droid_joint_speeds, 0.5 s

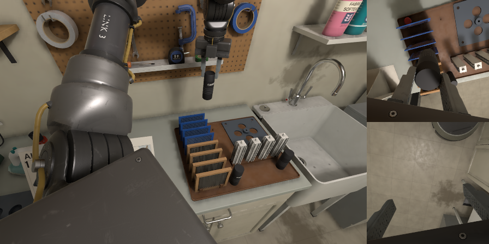R joints 148 62 -128 139 -81 28 161, 342 -391 1237, 0 0 -100, 0 100 0, 110. L joints 140 44 -141 87 -81 34 -22, 516 475 1286, 0 0 -100, 62 -79 0, 38. Torso joints 884. Base. Head 54 43. Camera 99 65 1585, 43 59 -68, 81 -59 0

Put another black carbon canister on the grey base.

[0.00, 0.00, 0.00, -0.01, 0.00, 0.00, 0.00, 0.00, 0.01, 0.01, 0.00, 0.01, 0.00, 0.00, 0.00, 0.74, 0.000, 0.000, 0.000, 0.365, 0.00, 0.00]
